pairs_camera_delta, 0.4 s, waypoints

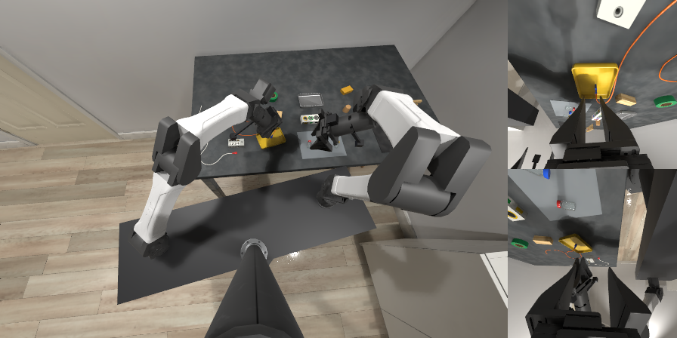R 221 -103 625, -70 11 70, -21 91 -35, 56. L 54 -148 720, 52 12 84, -41 -83 38, 26. Camera 1480, 0 -36 -93

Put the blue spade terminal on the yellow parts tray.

R: position x=+0 y=+0 z=+0 rotation rx=+0.0 ry=+0.0 rz=-0.1 | L: position x=-22 y=-17 z=-68 rotation rx=+1.0 ry=+0.6 rz=-0.5 grip=+29
